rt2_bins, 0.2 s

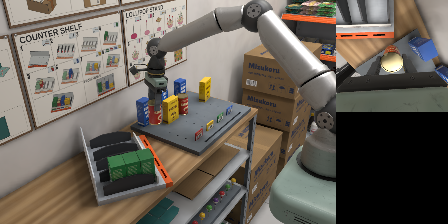R 669 42 148, 5 10 -99, 88 -47 0, 52. Base. Camera -77 885 688, 56 -69 -45, -79 -61 -3

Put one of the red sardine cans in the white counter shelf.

0 115 157 136 128 128 155 153 128 128 128
